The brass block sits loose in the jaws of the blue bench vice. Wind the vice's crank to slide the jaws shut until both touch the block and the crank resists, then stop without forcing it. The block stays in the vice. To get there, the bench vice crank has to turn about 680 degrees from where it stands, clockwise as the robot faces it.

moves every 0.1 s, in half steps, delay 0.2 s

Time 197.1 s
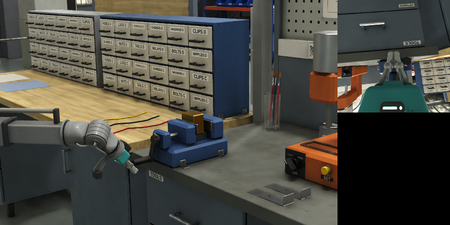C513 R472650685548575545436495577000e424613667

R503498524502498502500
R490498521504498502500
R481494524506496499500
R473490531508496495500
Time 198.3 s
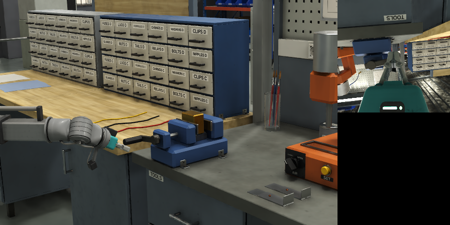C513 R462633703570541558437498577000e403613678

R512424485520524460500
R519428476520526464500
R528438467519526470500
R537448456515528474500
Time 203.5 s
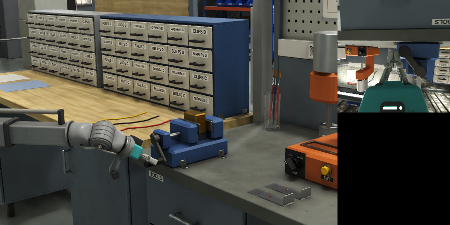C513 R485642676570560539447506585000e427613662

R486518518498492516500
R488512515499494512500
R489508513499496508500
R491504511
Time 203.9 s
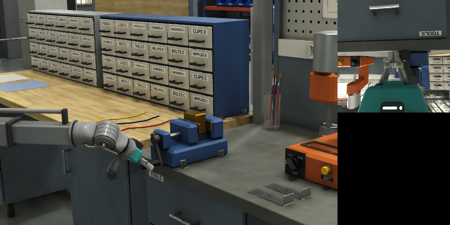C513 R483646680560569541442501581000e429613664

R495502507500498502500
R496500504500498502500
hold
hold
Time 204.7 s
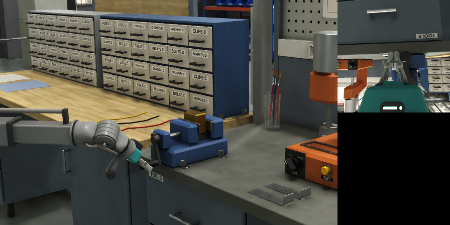C513 R482647680559569541442501581000e428613664

R469494471
R453496461500502498540
R439498455500502500540
R432498451500500500540
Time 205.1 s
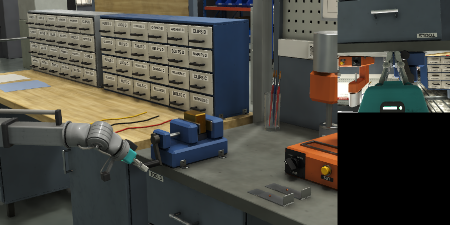C513 R476646674562567541443503582010e421613659

R437500455500500500540
R445500462500500500540
R459500472500500500535
R474500481
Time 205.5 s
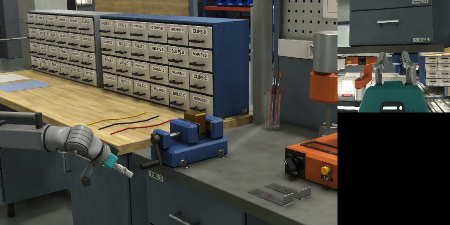C513 R463646664562567541443503582044e408613651

R487500491
hold
R500500500
hold
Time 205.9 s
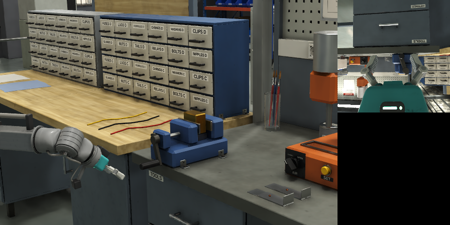C513 R459646661562567541443502582070e405613649

hold
hold
hold
hold
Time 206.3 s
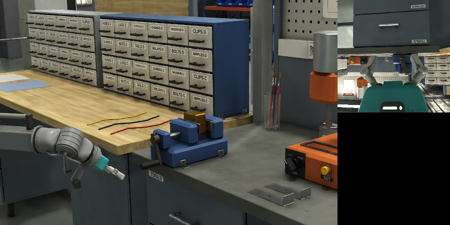C513 R459646661562567541443502582070e405613649

hold
hold
hold
hold
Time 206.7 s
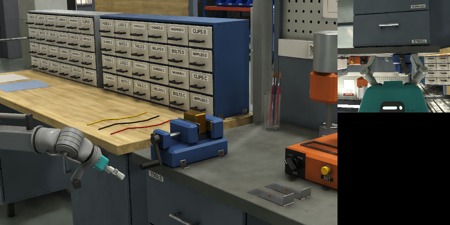C513 R459646661562567541443502582070e405613649

done
